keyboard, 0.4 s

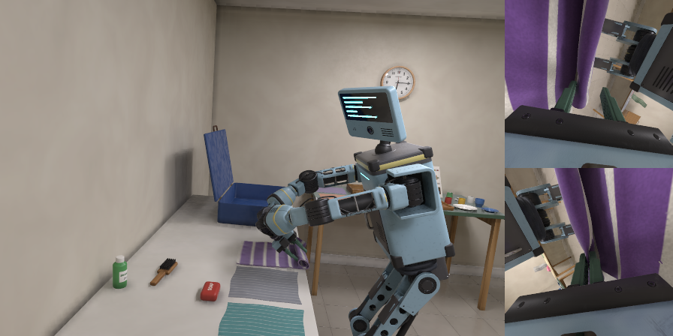R 259 627 1684, 78 62 -7, -62 78 5, 5. L 250 612 1504, 77 63 -6, 63 -77 -5, 45. Base. Camera 662, 1 16 99, 100 -6 0

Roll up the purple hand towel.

R> x5 L> a22 r6 w3 i1 j6
